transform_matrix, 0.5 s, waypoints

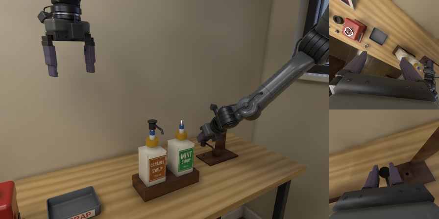R 514 -122 104, 71 10 -69, 14 -99 0, 30. L 326 369 429, 4 -1 -100, 59 -81 3, 94. Base. Camera -289 283 485, 93 -26 -27, -26 -97 2
right matrix: 0.687 0.136 0.714 0.514 0.093 -0.991 0.099 -0.122 0.721 -0.001 -0.693 0.104; gripper: 0.030
left matrix: 0.805 0.592 0.035 0.326 0.593 -0.805 -0.006 0.369 0.025 0.026 -0.999 0.429; gripper: 0.094
base: 0.000 0.000 0.000

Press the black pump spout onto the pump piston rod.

right matrix: 0.687 0.135 0.714 0.437 0.093 -0.991 0.098 -0.025 0.721 -0.001 -0.693 0.267; gripper: 0.000
left matrix: 0.805 0.592 0.035 0.326 0.593 -0.805 -0.005 0.369 0.026 0.025 -0.999 0.429
